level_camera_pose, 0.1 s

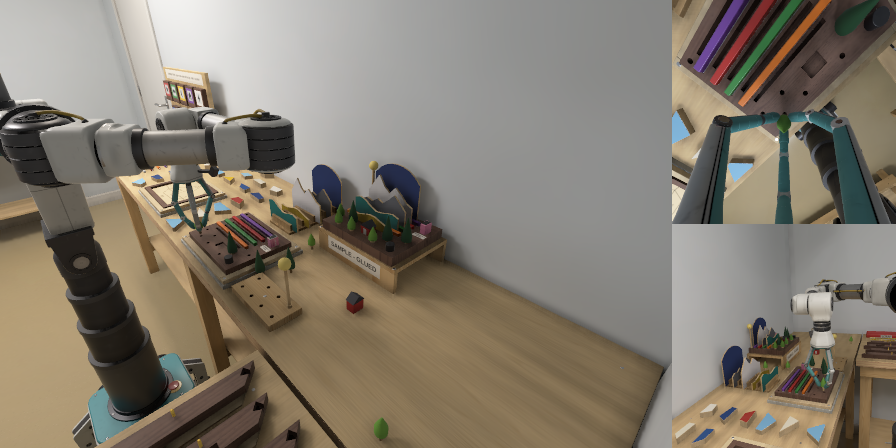R -413 481 880, 0 100 0, -61 0 -80, 16, tips 0 -14 199, 11 7 199, -14 8 199. Base. Camera 554, -1 48 88, 100 2 0
R397620470500600500439500420016t500500500i500500500m500500500 B500500500

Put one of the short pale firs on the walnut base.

R397621470499600500439499421001t500515495i479488490m522489491
